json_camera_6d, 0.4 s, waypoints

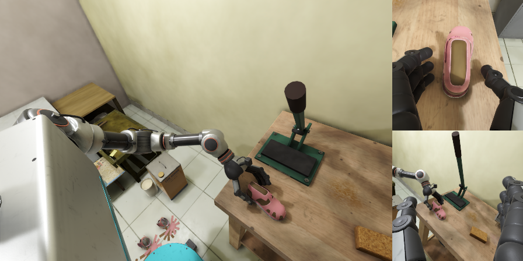R 189 230 121, 10 -68 73, 86 -30 -41, 126, tips 0 -75 145, 23 74 147, 0 74 147, -23 74 147. L 216 216 631, 66 75 -4, -69 59 -43, 74, tips 0 46 145, 23 -45 147, 0 -45 147, -23 -45 147. Base. Camera 674, -14 -68 -72
{"right": {"position": [0.189, 0.230, 0.121], "rotation": [-0.499, -0.666, -0.554, 0.860, -0.304, -0.409], "gripper": 0.126, "thumb": [0.000, -0.075, 0.145], "index": [0.023, 0.074, 0.147], "middle": [0.000, 0.074, 0.147], "ring": [-0.023, 0.074, 0.147]}, "left": {"position": [0.216, 0.216, 0.631], "rotation": [0.295, -0.315, -0.902, -0.688, 0.585, -0.429], "gripper": 0.074, "thumb": [0.000, 0.046, 0.145], "index": [0.023, -0.045, 0.147], "middle": [0.000, -0.045, 0.147], "ring": [-0.023, -0.045, 0.147]}, "base": [0.000, 0.000, 0.000]}

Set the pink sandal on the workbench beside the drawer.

{"right": {"position": [0.189, 0.230, 0.121], "rotation": [-0.499, -0.666, -0.554, 0.860, -0.304, -0.409], "gripper": 0.126, "thumb": [0.000, -0.075, 0.145], "index": [0.023, 0.074, 0.147], "middle": [0.000, 0.074, 0.147], "ring": [-0.023, 0.074, 0.147]}, "left": {"position": [0.201, 0.199, 0.631], "rotation": [0.295, -0.315, -0.902, -0.688, 0.585, -0.429], "gripper": 0.076, "thumb": [0.000, 0.048, 0.145], "index": [0.023, -0.047, 0.147], "middle": [0.000, -0.046, 0.147], "ring": [-0.023, -0.047, 0.147]}, "base": [0.000, 0.000, 0.000]}
